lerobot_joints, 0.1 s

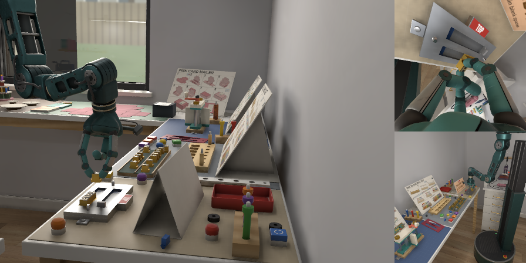R joints 49 10 96 16 -112 68, 305 -294 73, -14 -38 -91, -35 -85 40, 25, tips 0 30 107, 14 8 155, -15 8 155. Torso joints 831. Base. Camera 281 -1251 372, 27 94 -20, 96 -27 4
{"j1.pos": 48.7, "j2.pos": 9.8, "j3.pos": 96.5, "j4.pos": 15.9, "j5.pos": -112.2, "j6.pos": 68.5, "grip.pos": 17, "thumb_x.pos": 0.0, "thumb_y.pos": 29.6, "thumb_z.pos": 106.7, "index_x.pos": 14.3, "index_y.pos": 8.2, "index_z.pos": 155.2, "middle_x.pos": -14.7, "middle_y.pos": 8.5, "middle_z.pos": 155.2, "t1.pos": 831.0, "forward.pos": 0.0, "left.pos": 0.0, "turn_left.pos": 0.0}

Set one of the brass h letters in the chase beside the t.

{"j1.pos": 50.5, "j2.pos": 10.0, "j3.pos": 92.4, "j4.pos": 14.8, "j5.pos": -108.8, "j6.pos": 65.5, "grip.pos": 7, "thumb_x.pos": 0.0, "thumb_y.pos": 29.7, "thumb_z.pos": 106.1, "index_x.pos": -0.2, "index_y.pos": -0.4, "index_z.pos": 147.9, "middle_x.pos": 0.1, "middle_y.pos": -0.4, "middle_z.pos": 147.3, "t1.pos": 831.0, "forward.pos": 0.0, "left.pos": 0.0, "turn_left.pos": 0.0}
